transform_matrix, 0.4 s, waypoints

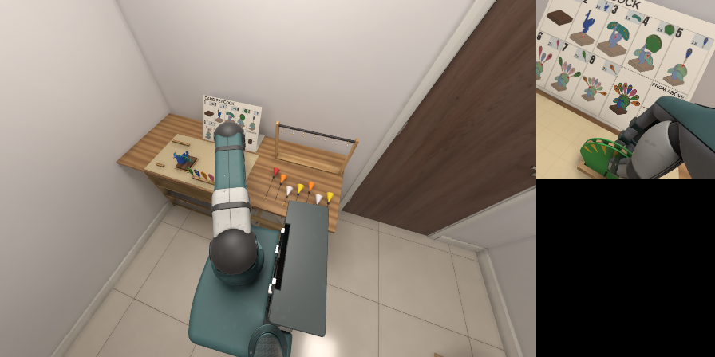R 331 -669 862, 38 -5 -93, -12 -99 0, 9, tips 15 31 124, 21 53 125, 5 56 125. Base. Head -78 54. Camera -45 102 1718, 12 -57 -81, -98 -21 0
matrix: 0.918 -0.125 0.377 0.331 -0.116 -0.992 -0.047 -0.669 0.380 0.000 -0.925 0.862; gripper: 0.009; thumb: 0.015 0.031 0.124; index: 0.021 0.053 0.125; middle: 0.005 0.056 0.125
base: 0.000 0.000 0.000
head: -1.358 0.950

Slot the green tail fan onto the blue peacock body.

matrix: 0.916 -0.134 0.378 0.321 -0.121 -0.991 -0.058 -0.661 0.382 0.007 -0.924 0.901; gripper: 0.000; thumb: 0.016 0.044 0.121; index: 0.020 0.046 0.122; middle: 0.005 0.052 0.123
